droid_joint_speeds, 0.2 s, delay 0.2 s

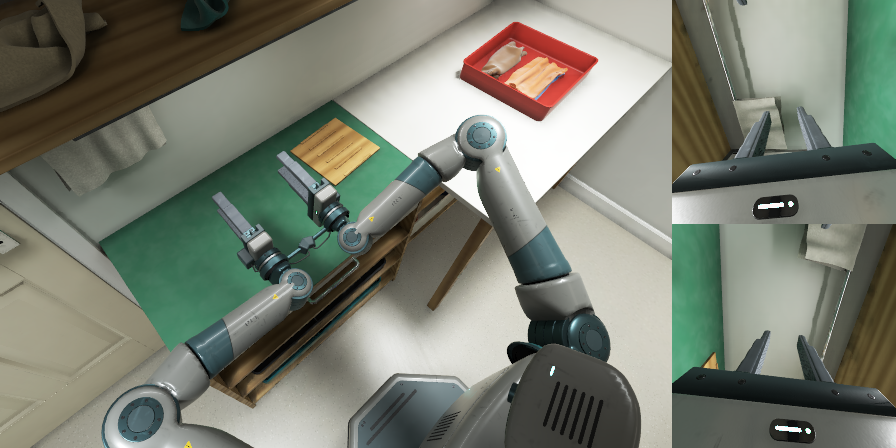R joints 112 25 -119 117 1 -88 26, 769 -94 199, 99 0 12, -12 0 99, 50. L joints 104 27 -109 117 -2 -88 17, 769 85 199, 99 -1 12, 12 0 -99, 50. Torso joints 458. Base. Camera 240 219 903, 38 -35 -85, -67 -74 0

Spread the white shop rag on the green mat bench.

[0.00, 0.00, 0.00, 0.00, 0.00, 0.00, 0.00, 0.61, 0.00, 0.00, 0.00, 0.00, 0.00, 0.00, 0.00, 0.61, 0.000, 0.043, 0.244, -0.02]
